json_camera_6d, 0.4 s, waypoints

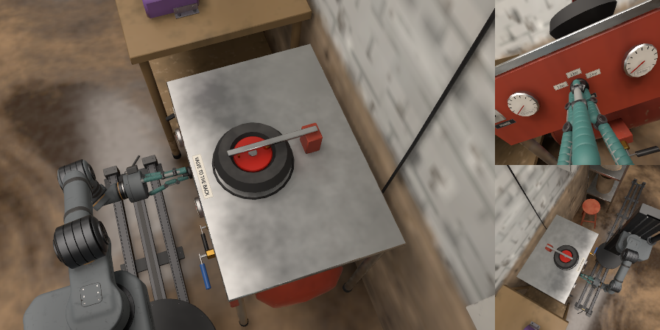R -223 28 1595, 95 -28 11, 27 63 -73, 19. Base. Camera 2130, -3 -44 -90
{"arm": {"position": [-0.223, 0.028, 1.595], "rotation": [-0.132, -0.727, -0.674, 0.269, 0.628, -0.730], "gripper": 0.019}, "base": [0.000, 0.000, 0.000]}

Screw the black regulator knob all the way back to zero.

{"arm": {"position": [-0.224, 0.027, 1.597], "rotation": [-0.250, -0.940, -0.233, 0.175, 0.193, -0.966], "gripper": 0.000}, "base": [0.000, 0.000, 0.000]}
